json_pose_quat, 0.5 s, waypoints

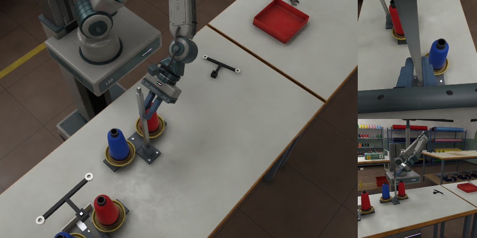R 450 -135 262, 1 -76 -65, -100 -1 0, 13. Base. Camera 941 -523 1264, -35 38 -86, 73 68 0
{"arm": {"position": [0.450, -0.135, 0.262], "rotation": [0.292, 0.646, -0.639, 0.297], "gripper": 0.013}, "base": [0.000, 0.000, 0.000]}

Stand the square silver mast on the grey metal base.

{"arm": {"position": [0.450, -0.135, 0.249], "rotation": [0.292, 0.646, -0.639, 0.298], "gripper": 0.000}}
